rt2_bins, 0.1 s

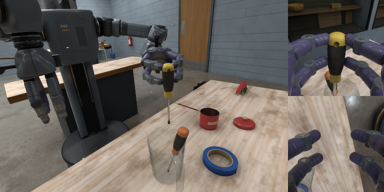R 662 -210 266, 0 0 -100, -100 7 0, 48, tips 22 -33 176, 22 33 176, -22 33 176, -22 -34 176. L 834 87 345, 88 -45 -15, -45 -89 -2, 19, tips 22 20 175, 22 -18 174, -22 -22 175, -22 23 175. Camera 1136 -190 454, -78 49 -40, 56 82 -8

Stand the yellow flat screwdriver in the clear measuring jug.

0 128 128 128 128 128 128 175 128 128 128 128 128 128 128 128 128 128 128 128 130 119 128 125 125 127 248 128 128 128 128 128 128 128 128 128 128 128 128
